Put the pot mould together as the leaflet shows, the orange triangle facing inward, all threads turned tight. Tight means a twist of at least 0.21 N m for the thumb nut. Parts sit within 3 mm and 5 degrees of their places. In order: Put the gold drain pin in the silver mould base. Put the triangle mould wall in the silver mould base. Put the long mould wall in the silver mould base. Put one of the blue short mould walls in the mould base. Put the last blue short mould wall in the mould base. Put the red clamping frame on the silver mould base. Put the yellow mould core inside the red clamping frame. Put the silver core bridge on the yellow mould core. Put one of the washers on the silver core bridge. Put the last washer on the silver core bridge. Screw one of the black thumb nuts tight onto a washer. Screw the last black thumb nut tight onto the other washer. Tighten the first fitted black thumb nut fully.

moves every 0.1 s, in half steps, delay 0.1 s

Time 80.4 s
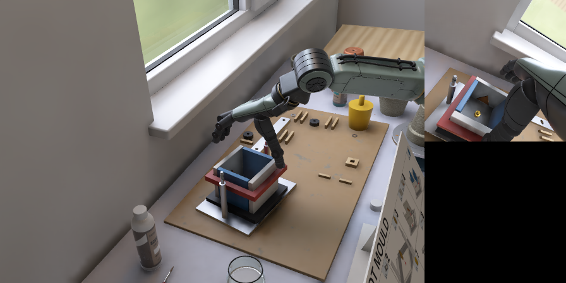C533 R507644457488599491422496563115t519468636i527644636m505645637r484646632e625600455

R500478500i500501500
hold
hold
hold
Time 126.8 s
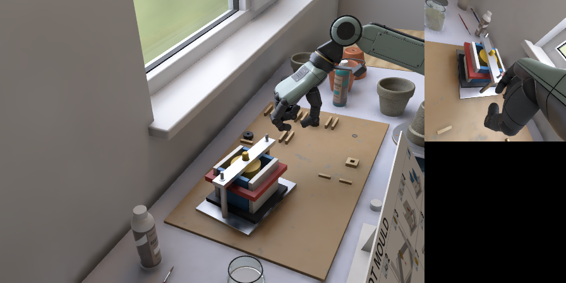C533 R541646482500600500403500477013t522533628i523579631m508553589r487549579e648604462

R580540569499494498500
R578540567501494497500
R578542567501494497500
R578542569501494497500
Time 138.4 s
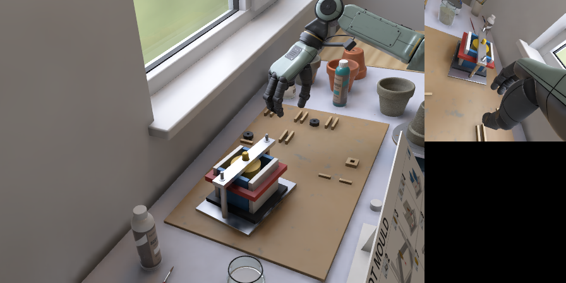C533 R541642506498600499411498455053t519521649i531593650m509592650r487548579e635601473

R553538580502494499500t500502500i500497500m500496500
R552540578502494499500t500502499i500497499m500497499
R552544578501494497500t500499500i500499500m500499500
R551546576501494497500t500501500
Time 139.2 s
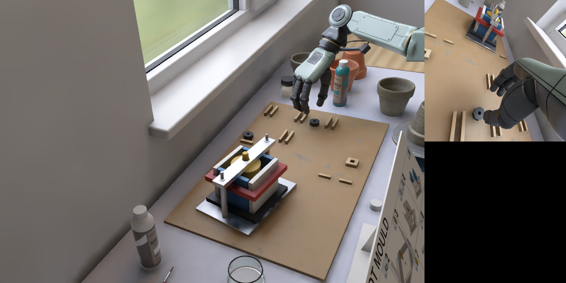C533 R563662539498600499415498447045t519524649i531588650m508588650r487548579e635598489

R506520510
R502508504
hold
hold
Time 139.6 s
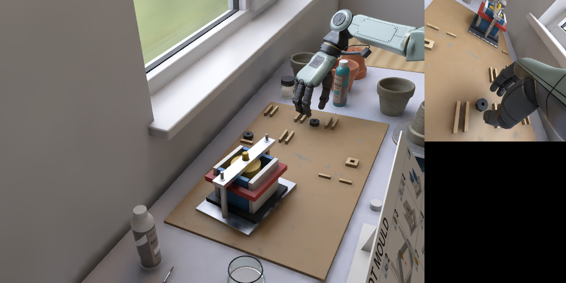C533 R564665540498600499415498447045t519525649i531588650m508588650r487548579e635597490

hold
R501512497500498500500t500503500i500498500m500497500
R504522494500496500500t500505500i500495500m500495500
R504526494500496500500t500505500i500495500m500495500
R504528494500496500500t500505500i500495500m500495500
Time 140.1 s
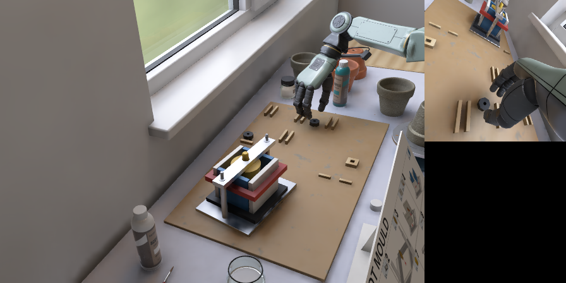C533 R564668540499600499416498445037t520528649i531585650m508584650r487548579e635597490

R502526495500496500500t500504500i500495500m500495500
R503522497t500504500i500495500m500495500
R502518499t500504500i500495500m500495500
R500512500t500505500i500495500m500495500
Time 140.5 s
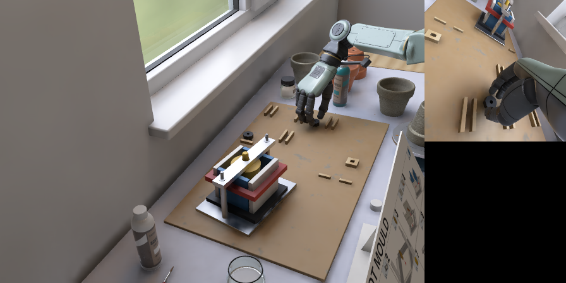C533 R565673539499600499418498443026t520533649i531578650m508578650r487548579e634597491

R500506500500502500500t500501500i500499500m500499500
R500504500500504500500t500508498i499497499m500497499r500500499
R500504500500506500500t501515496i499494498m499494497r500500496
R500504500500506500500t502519494i499491497m499492496
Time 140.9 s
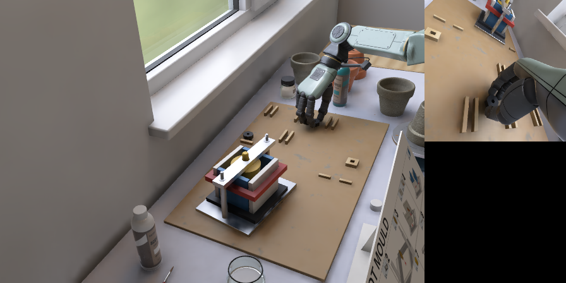C533 R565674539498600499417498445024t520534649i531577650m508577650r487549579e634597491

R500502500500506500500r500500496
R500500500500506500500t501519494i498490497m500491497r500500497
R500490500r500500497
R499474498t501518495r500501497
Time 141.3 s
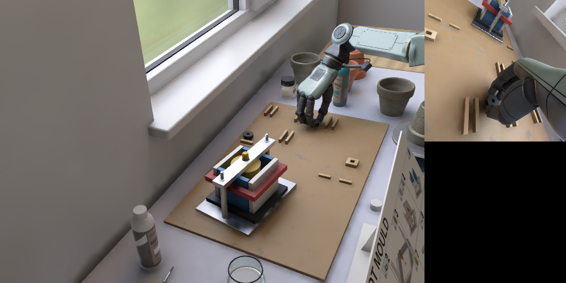C533 R565674539498600499414498449021t520536648i531577650m508576649r487549574e636598489

R498450494
R494430490500502500500r500501497
R485418478500504500500
R477414464499506498500r500501497
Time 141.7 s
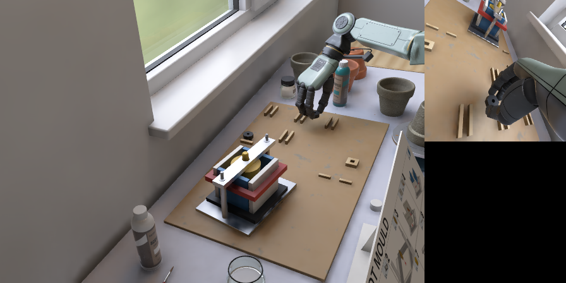C533 R564662537498600500414498450022t519536648i531576650m508576649r487550570e637599486

R467420451499510498500
R460430441498512501500
R454442430498512501500r499501499
R449452424498514501500
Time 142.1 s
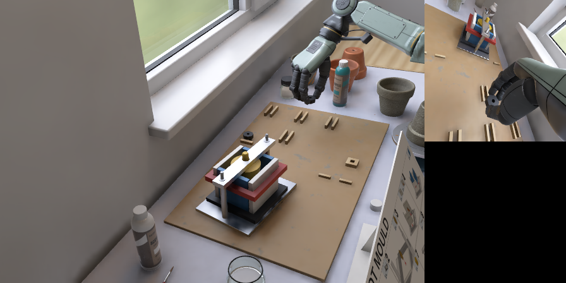C533 R557647528498600500410499455022t519536648i531576650m508576649r487551568e638601480

R447462420498516501500
R445470419498516501500
R444476417498514501500
R444482417500514500500
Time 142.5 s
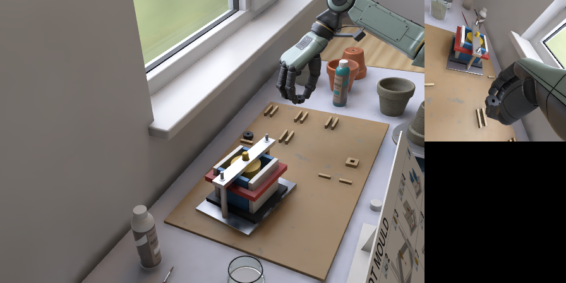C533 R544637508499600499405499467022t519536648i531576650m508576649r486551567e637602472

R444488417501516502500
R443492415499516503500
R445498414499516503500
R447502418499516503500
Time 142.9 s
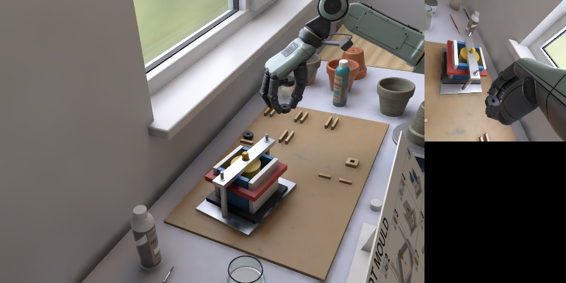C533 R533635492499600500403499477022t519536648i531576650m508576649r486552567e636602468

R454506430498514501500
R462508444498510501500
R474508463501506502500
R485506480501504502500
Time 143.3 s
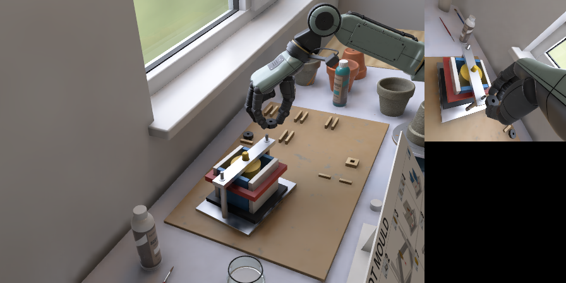C533 R522636475499600500401499488022t519536648i531576650m508576649r486552567e632602464

R496504491
hold
hold
hold
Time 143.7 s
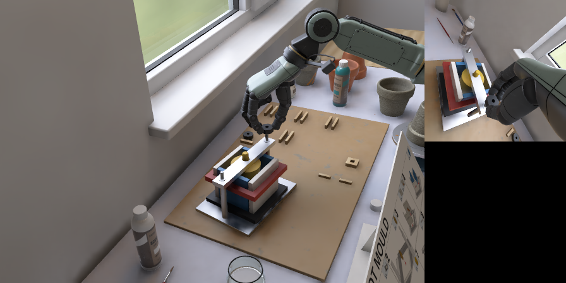C533 R521637474499600500401499490022t519536648i531576650m508576649r486552567e632602464

R498502501499500503500
R498504501
R500508500501500502500
R500512500
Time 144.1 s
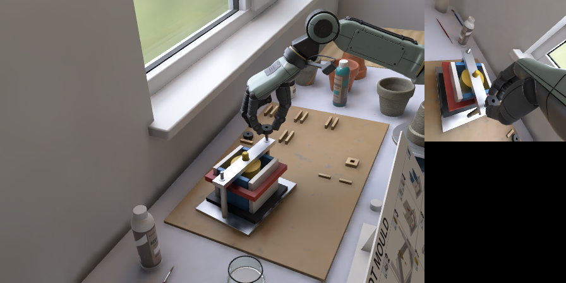C533 R520637474497600499401497490022t519536648i531576650m508576649r486552567e633602464

R500516500
R500518500
R500516500
R500510500500502500500
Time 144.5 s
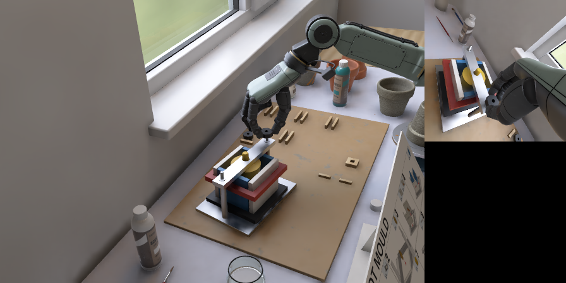C533 R520641474497600500401497490022t519536648i531576650m508576649r486552567e634602463

R500504500500518500500
R500504500500534500500
R500504500500548500500
R500504500500556500500
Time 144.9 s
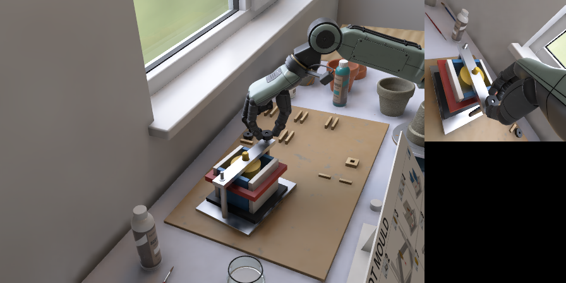C533 R521641474497600500400497503022t519535648i530576650m508576649r486552567e635603462

R500504500500558500500
R500504500500560500500
R500504500502562499500
R500504500502562499500
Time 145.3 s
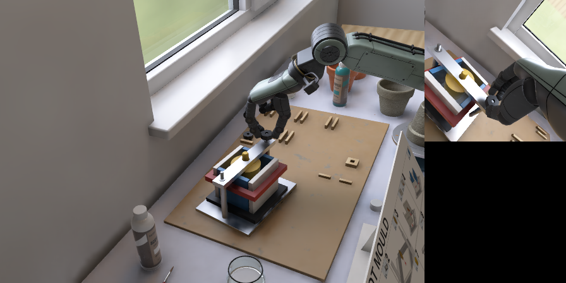C533 R521641474497600501413497550021t519535648i531576650m508576649r486552567e634602459

R500504500500560500500
R501504502500554500500
R501504502502532499500
hold
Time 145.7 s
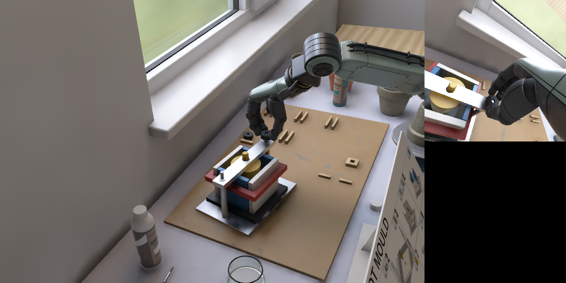C533 R520641474497600502438497578021t519535648i531576650m508576649r486552567e629601457

hold
R501502502499500498500t503517495m500493497
Rt501508498i499496499m500497499
R497504508497500497500t499500500i500501500m500500501
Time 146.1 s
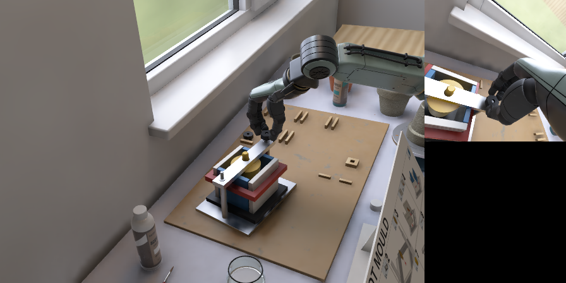C533 R520641474498600502441497581022t519535648i531576650m508576649r486552567e628601456

R491508510496500495500t499500500m500501500
R476508505497496497500t500501500
R461504501498492501500t500502499i500502500m500502499
R459502510500490500500t502504499i500503500m500503500
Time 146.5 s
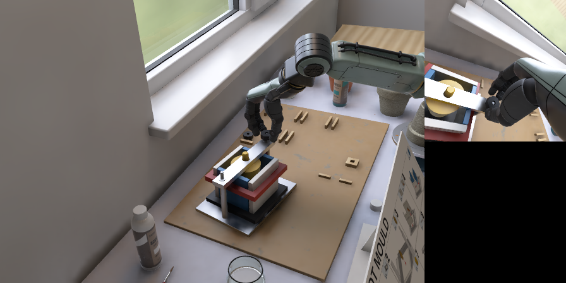C533 R519642474500600500440500580029t517529649i531577650m508576649r486552567e625600457

R464502523500490500500t503505498i500504500m500505500
R478500535501490502500t501508498
R493500542501490502500t498509498m500502500
R513500538501488502500t494506499
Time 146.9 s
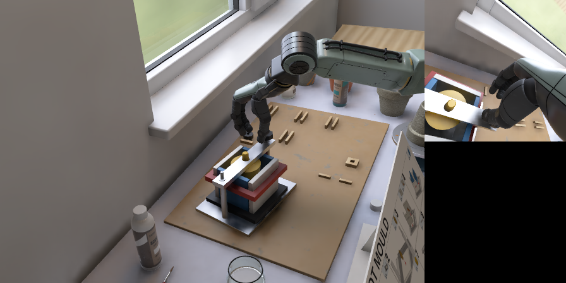C533 R511643477500600499435501576035t524527649i531581650m508581649r486552567e620598458

R529500529501488502500t491504499
R541502511500490500500t491498500
R540502492502490499500t493494501
R531502476502488499500t496492502
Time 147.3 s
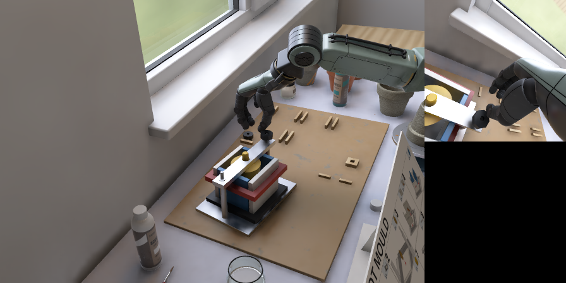C533 R516642484500600499429500571024t519538646i531581650m508581649r486552567e625600460

R518502464500488500500t499492501
R501502461500490500500t501495501
R485500463500490500500t503496501
R471500473500490500500t504499501
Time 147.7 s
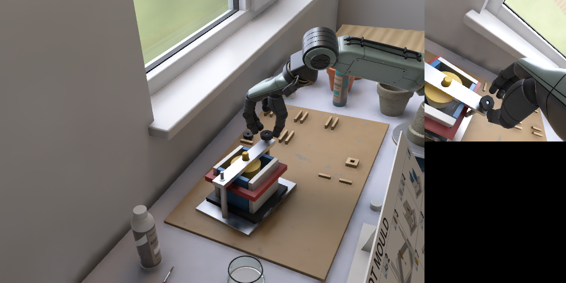C533 R520643476500600500423500564035t513528648i531581650m508581649r486552567e630601459

R461500484498490501500t506501500
R458500502498490501500t506504500
R463500522500490500500t505507499
R478498535500490500500t502509499
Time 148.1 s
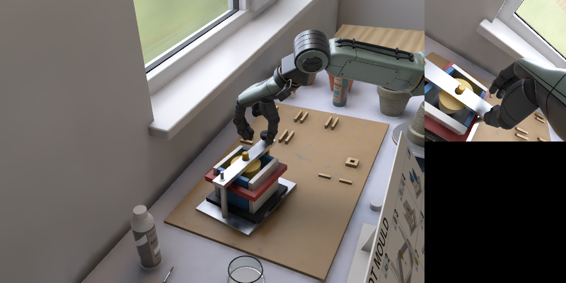C533 R513643473500600500419500558040t519522649i531581650m508581649r486552567e625600459

R495500541500490500500t498510499
R512500540501490502500t494509499
R529502533500490500500
R541504516500488500500t490498500
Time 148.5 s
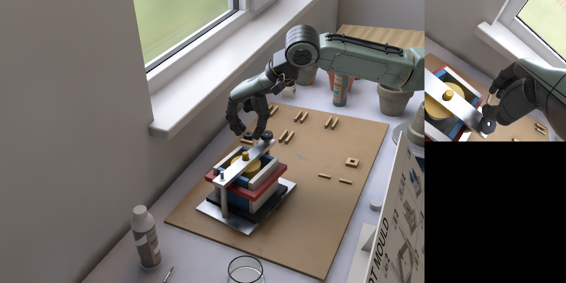C533 R510642480500600500415500552026t527536648i531581650m508581649r486552567e624599461

R544504497500488500500t492492501
R534504477500490500500t495490501
R521504463500490500500t498489502
R503502460502490499500t501492501
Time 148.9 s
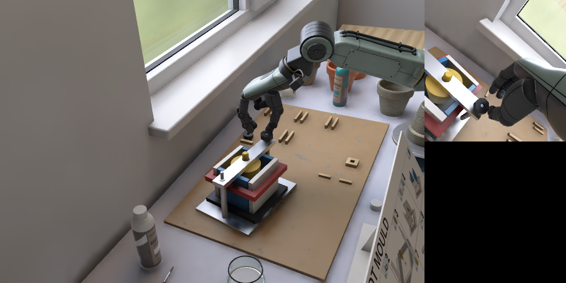C533 R519643479500600499410500544030t514533647i531581650m508581649r486552567e633602461

R487500462500490500500t504495501
R471500471500490500500t505498501
R463500485500490500500t505501500
R462500503500490500500t505505500
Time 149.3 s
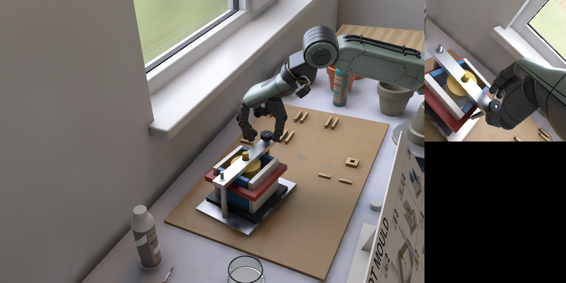C533 R516643472500600500407500538040t515523649i531581650m508581649r486552567e631602460

R465500519498490501500t504508499
R477500533498490501500t501511499
R492498542500490500500t497512498
R512500540502490499500t493509499
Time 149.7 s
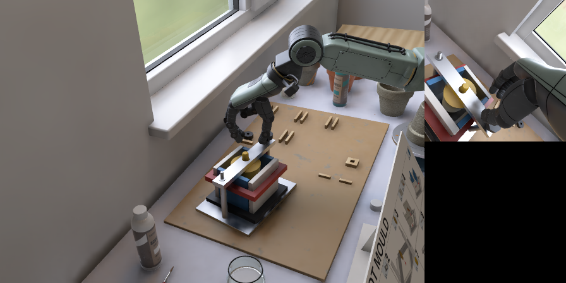C533 R509643473500600499405500531037t527525649i531581650m508581649r486552567e624600461

R527502534500488500500t490502499
R539504516500488500500t491497500
R545504499500490500500t492492501
R537504480500490500500t495489502
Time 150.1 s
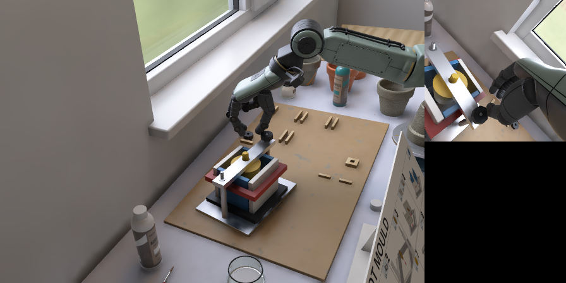C533 R514643480500600500402500522022t517540646i531581650m508581649r486552567e630601463

R525504466502490499500t499489502
R507504460501490497500t503491502
R490502461499490498500t506494502
R474500469498490501500t507498501
